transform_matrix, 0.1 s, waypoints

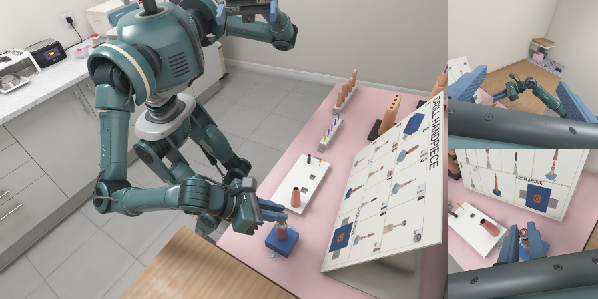R 532 -323 936, 66 47 -58, 58 -81 0, 13. L 372 -69 1273, 34 -94 -7, -94 -35 6, 110. Base. Camera 661 -654 1471, -44 60 -67, 87 46 -16
right matrix: 0.473 0.581 0.663 0.532 0.339 -0.814 0.471 -0.323 0.813 0.002 -0.582 0.936; gripper: 0.013
left matrix: 0.085 -0.935 0.343 0.372 -0.043 -0.348 -0.937 -0.069 0.996 0.065 -0.069 1.273; gripper: 0.110
base: 0.000 0.000 0.000

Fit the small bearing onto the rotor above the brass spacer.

right matrix: 0.466 0.582 0.667 0.532 0.333 -0.813 0.477 -0.323 0.820 0.000 -0.572 0.937; gripper: 0.000
